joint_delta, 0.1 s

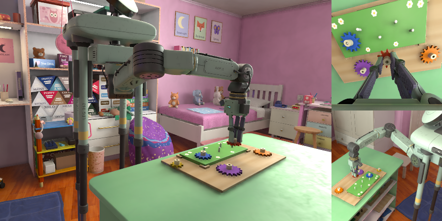R joints 9 106 -92 102 105 -85 91, 598 338 860, 1 0 -100, -1 100 0, 18. Torso joints 608. Base. Camera 1205 -309 1100, -86 48 -17, 48 88 4

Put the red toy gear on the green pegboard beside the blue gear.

R563504524604505504533495 B500500500
